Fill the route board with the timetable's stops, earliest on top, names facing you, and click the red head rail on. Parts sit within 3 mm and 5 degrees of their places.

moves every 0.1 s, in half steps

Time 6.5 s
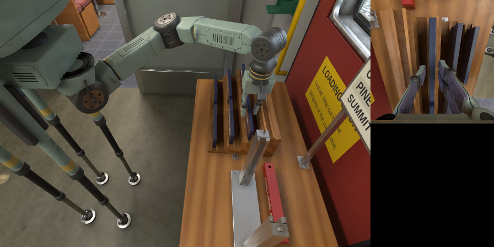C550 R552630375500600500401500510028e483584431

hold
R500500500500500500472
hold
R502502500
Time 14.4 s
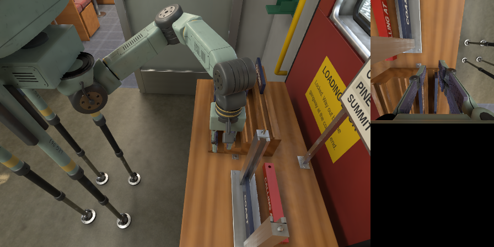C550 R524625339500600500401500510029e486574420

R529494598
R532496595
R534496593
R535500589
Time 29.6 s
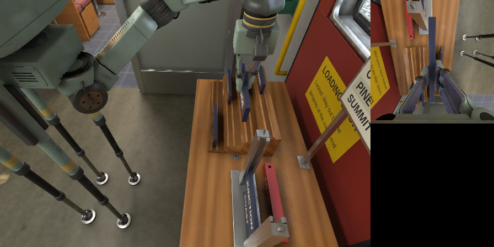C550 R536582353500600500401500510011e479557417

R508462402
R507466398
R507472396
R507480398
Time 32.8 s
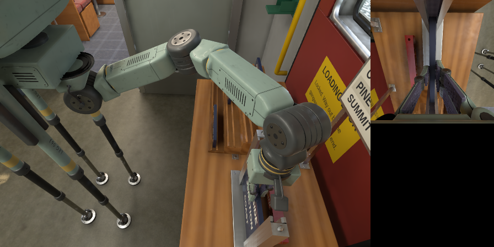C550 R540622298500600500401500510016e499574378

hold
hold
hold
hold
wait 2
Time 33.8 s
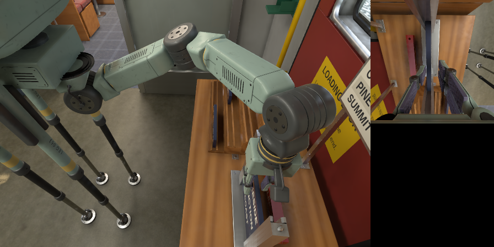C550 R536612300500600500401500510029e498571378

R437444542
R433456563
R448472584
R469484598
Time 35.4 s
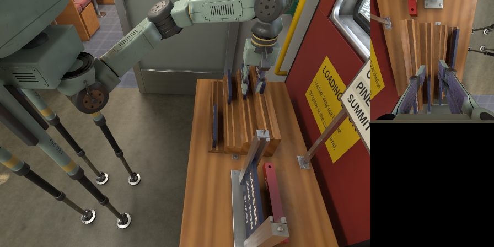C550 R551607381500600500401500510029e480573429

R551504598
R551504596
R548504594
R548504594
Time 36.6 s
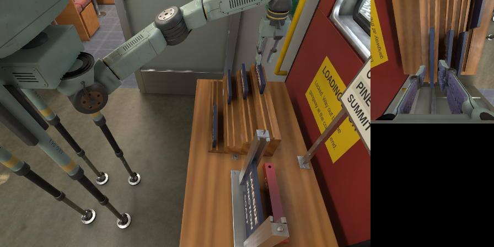C550 R572609422500600500401500510029e486577423

R503514504
R504532507
R501550506
R500554502
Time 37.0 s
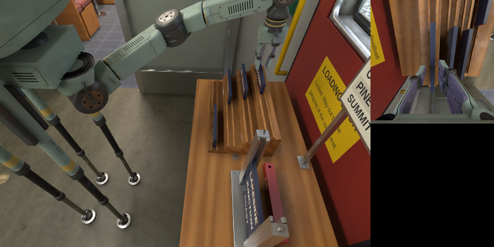C550 R572617423500600500401500510029e485580426

R500544502
R500530500
R500514500
hold
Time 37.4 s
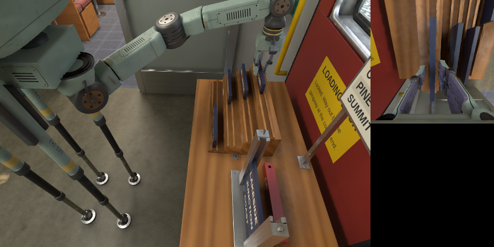C550 R572622423500600500401500510029e485583429

hold
R500500500500500500471
hold
R500502500
hold
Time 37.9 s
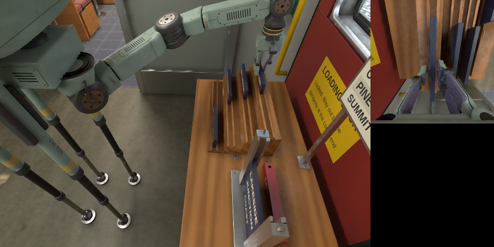C550 R572623423500600500401500510021e485583429

hold
hold
hold
hold
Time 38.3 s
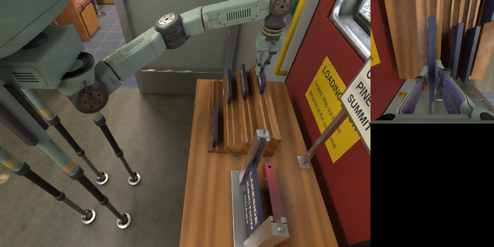C550 R572623423500600500401500510012e485583429

hold
hold
R500482500
R499462496
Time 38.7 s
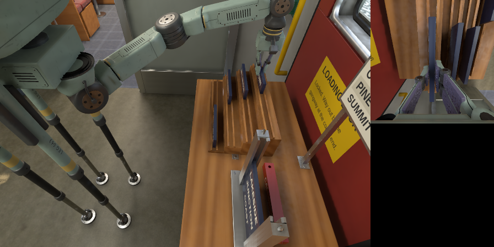C550 R572622424500600500401500510011e485583428

R493444477
R487436456
R481432437
R476436425
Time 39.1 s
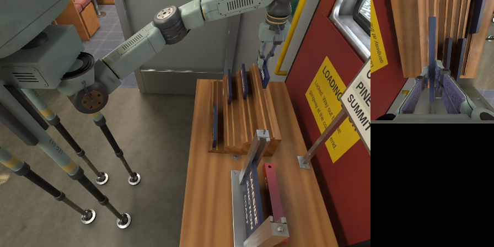C550 R570608415500600500401500510011e484576425

R473444420
R472450414
R473456408
R472464404
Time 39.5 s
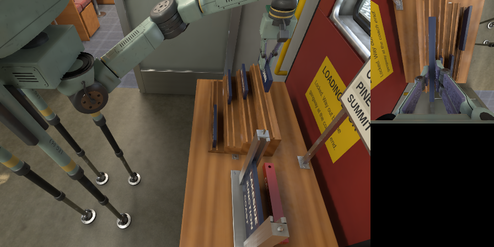C550 R563597396500600501401500510011e484570421

R474470405
R476472405
R480464406
R483456408
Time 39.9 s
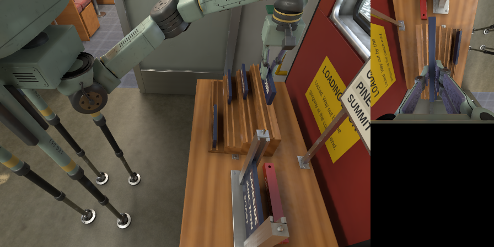C550 R558590375500600501401500510011e486565414

R482454406
R481456408
R480460404
R478466403
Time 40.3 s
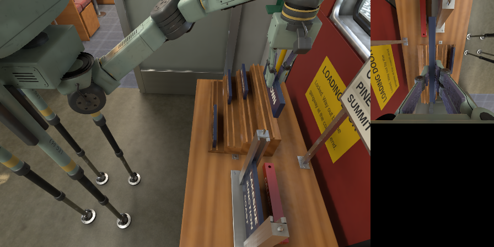C550 R554580354500600500401500510011e489560400

R477474401e503476434
R478478403e497476435
R475484399
R473490401
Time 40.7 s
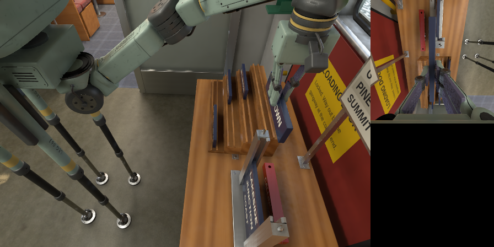C550 R549576334500600500401500510011e489556385

R473494401
R473498397
R474506403
R475514411
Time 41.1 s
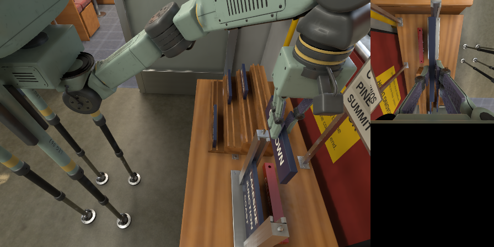C550 R543575309500600501401500510011e489556369

R482518432
R488520460
R494514483
hold
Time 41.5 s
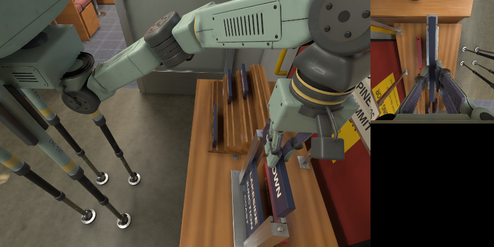C550 R540579299500600501401500510011e490558362

hold
hold
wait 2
R500498502
hold
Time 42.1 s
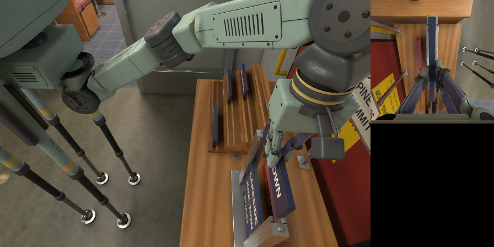C550 R540579299500600500401500510011e490558363

hold
hold
R500512498
R500524498
R500528500
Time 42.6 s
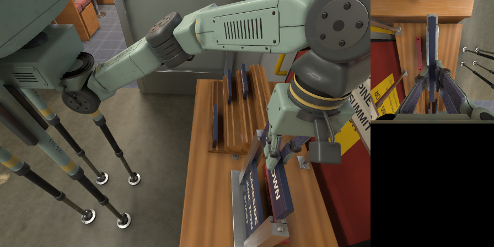C550 R540582299500600500401500510011e490559364

R500526502
R500538500
R500554498
R500570500
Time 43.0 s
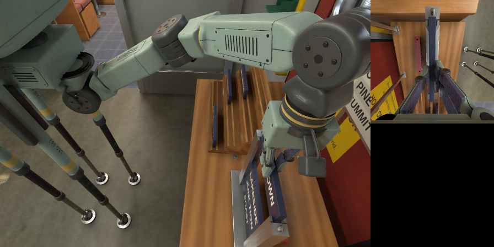C550 R540591299500600500401500510011e493562369

R500578500e515524532
R500572502
R500556502
R500536500
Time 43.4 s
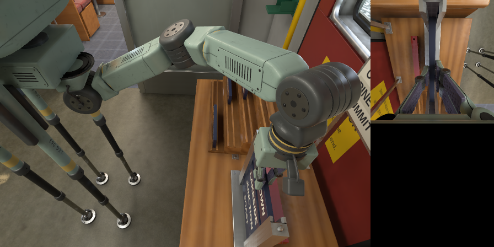C550 R540606299500600500401500510011e496567374

R500522500
R500510500
R500502500500502500517
hold
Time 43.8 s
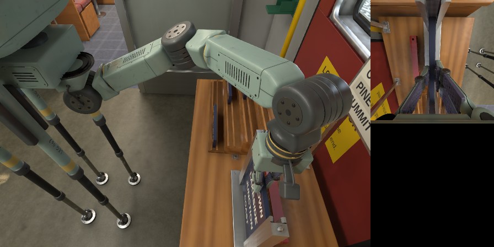C550 R540609299500600500401500510011e497568375

hold
hold
hold
hold
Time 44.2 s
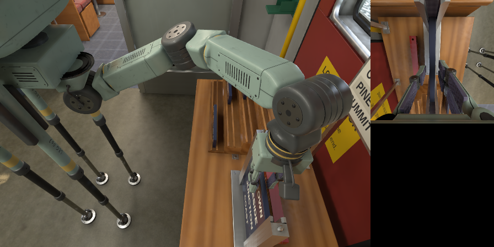C550 R540609299500600500401500511029e497568375

hold
hold
R500480500
R496456503
R480442514
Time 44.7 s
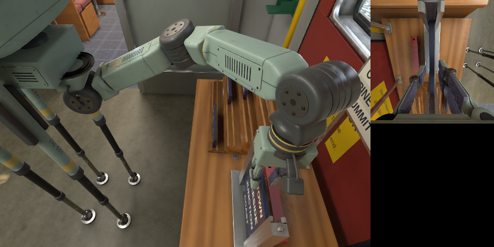C550 R539603299500600500401500511029e496566374

R463442530
R452450553
R446464573
R455482587
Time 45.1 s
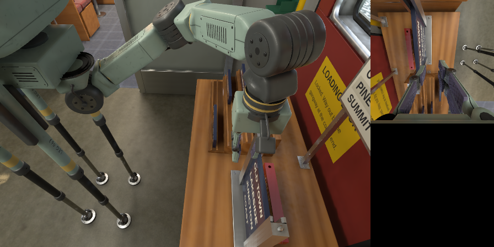C550 R528593312501600500401501511029e491560387

R469500596
R484516601
R498526600
R509532602
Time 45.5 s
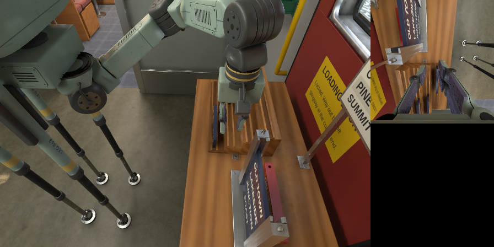C550 R526597334501600500401501511029e486561408

R515534601
R519534600
R520534596
R522534596
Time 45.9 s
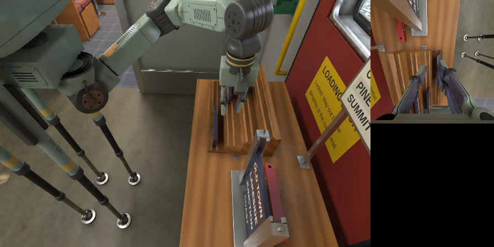C550 R530605356500600500401500511029e480567425

R523532599
R522530597
R520530598
R518528598
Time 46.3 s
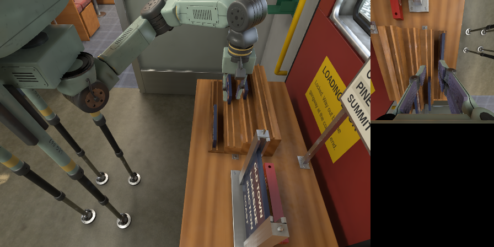C550 R535611378500600500401500511029e473574437

R517528601
R516526599
R517526601
R516526599e467514529
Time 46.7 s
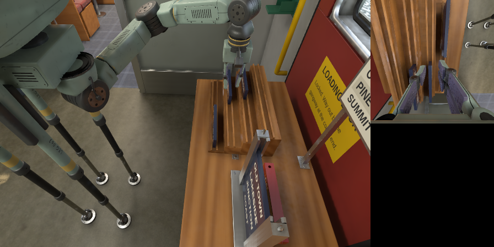C550 R538617400500600500401500511029e466579446

R517528601e462496524
R516528597e467492519
R517526590
R515522570
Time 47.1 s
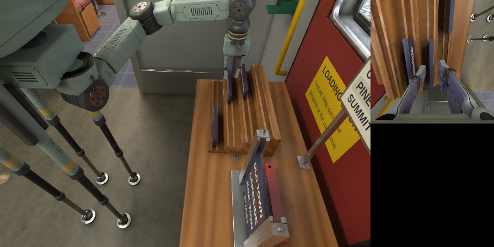C550 R542623421500600500401500511029e459580451

R510516549
R505508523
hold
R502500500
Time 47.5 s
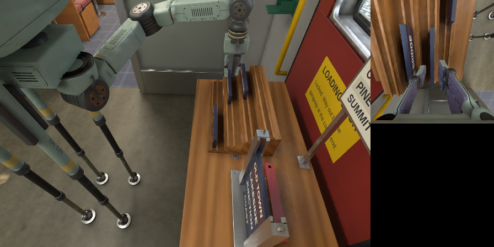C550 R543625425500600500401500511029e459582452

hold
R500502500
R500516502
R501534506500498500500
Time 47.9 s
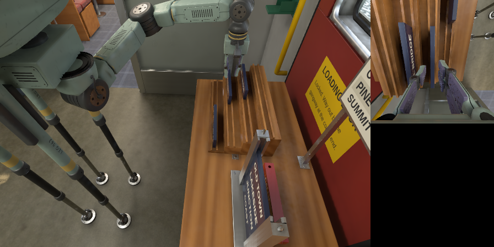C550 R543627426500600500401500511029e459582452

R501548506
R501554504
R498546502
R500530500500500500471
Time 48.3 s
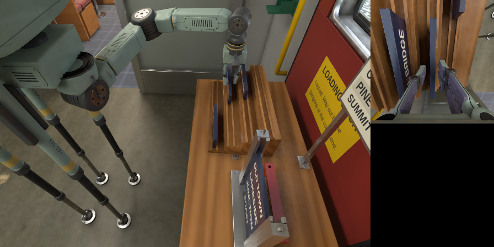C550 R543638427500600500401500510029e458587453

R500516500
hold
hold
hold
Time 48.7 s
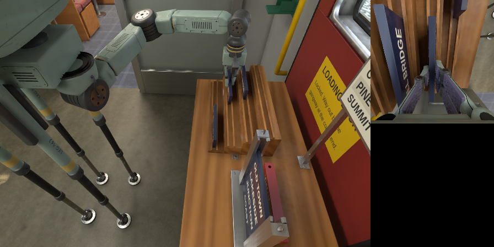C550 R543639427500600500401500510012e458588454

hold
hold
hold
R500480500
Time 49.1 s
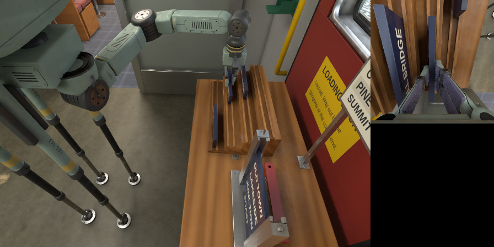C550 R543639426500600500401500510012e458588454

R499460496
R495442477
R492432453
R490426435
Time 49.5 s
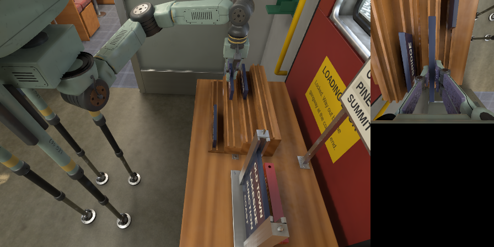C550 R542625419500600500401500510011e459582452

R488426425
R489428418
R489432417
R490434412
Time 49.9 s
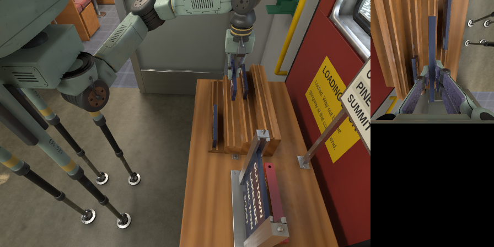C550 R540610401500600501401500510011e463573445

R491440408
R491444406
R490448404
R492454402
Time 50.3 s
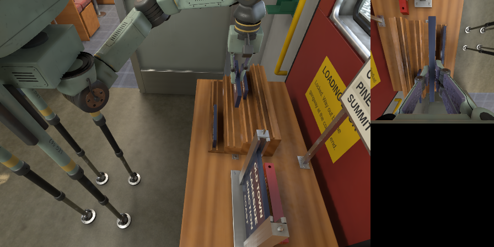C550 R538598380500600501401500510011e470565435

R492458402
R492452402
R492446404
R495444407
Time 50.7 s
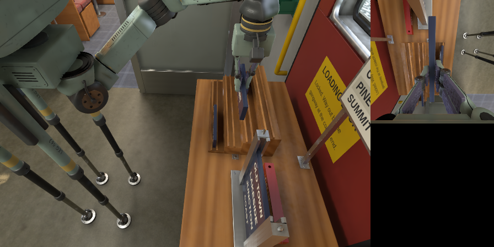C550 R536587359500600501401500510011e477558421

R497446409e530480426
R500452404e538494419
R503458397
R507470394
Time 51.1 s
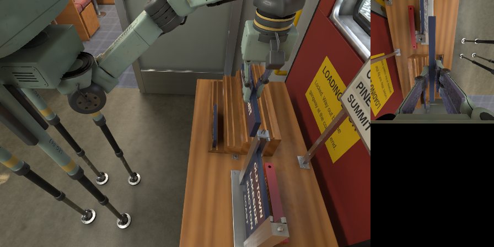C550 R536577340499600500401499510011e485555402

R507480396500500498500
R509488394
R511496394
R513506395
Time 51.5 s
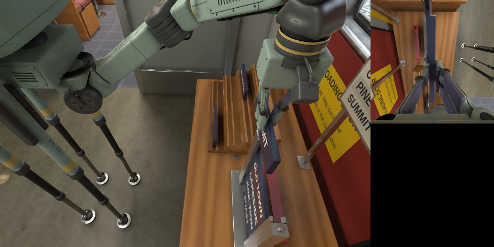C550 R538574313499600501401499510011e488554379

R512514401
R509522425
R506526452
R506516480
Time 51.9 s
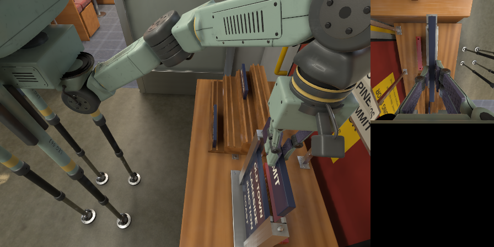C550 R540579299500600501401500510011e489557363

R503506495
hold
hold
R500510502
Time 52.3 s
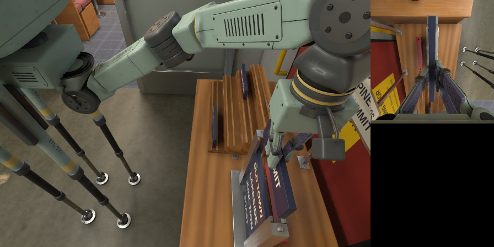C550 R540580299500600500401500510011e490557362

R500522502
R500526500
R500524500
R500530500
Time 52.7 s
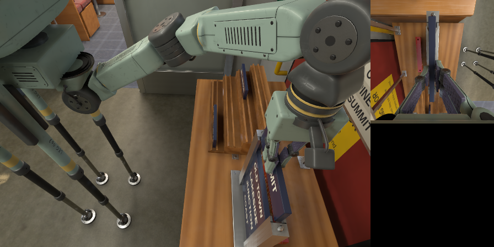C550 R540585299500600500401500510011e491559366

R500540500
R500546502
R500544500
R500532500
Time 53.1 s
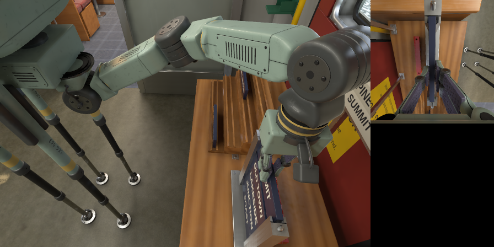C550 R540595299500600500401500510011e494563370

R500520500
R500510500
R500504500500500500517
hold
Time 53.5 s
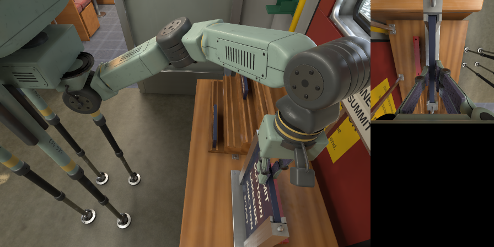C550 R540597299500600500401500510013e494564371

hold
hold
hold
hold
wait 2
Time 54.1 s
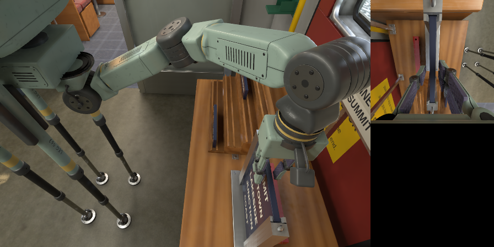C550 R540597299500600500401500510029e495564371

R500478500
R502456502500500500515
R517448505
R539452508
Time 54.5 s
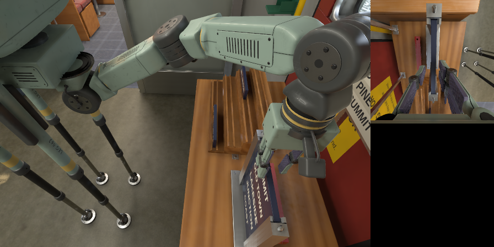C550 R542589299500600500401500510034e493562367

R562480514496500501500
R573514516490500500500
R569552516484500501500
R559580516480500500500
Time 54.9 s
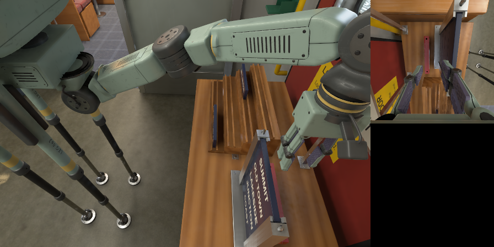C550 R556591302499600493401499510044e494566362

R541596512478500501500
R524602509476500501500
R514604507476500501500
R508604509478500503500
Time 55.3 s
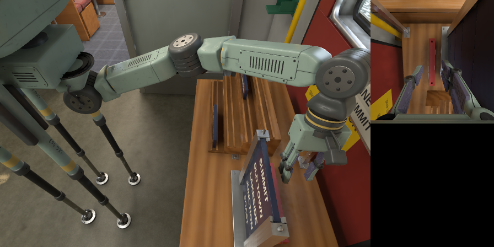C550 R562613305498597476401500511044e500578379

R506604507482500502500
R503596505486500501500
R501576504492500502500
R501552504
